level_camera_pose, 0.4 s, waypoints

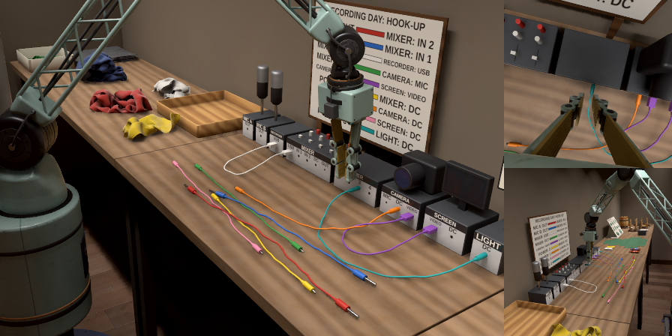R 258 591 1355, 10 99 6, 61 -1 -79, 23. Base. Camera 686, 0 40 92, 100 -1 0
R565648589510599506561499421023 B500500500

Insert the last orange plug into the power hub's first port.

R543647593504599509592500460023
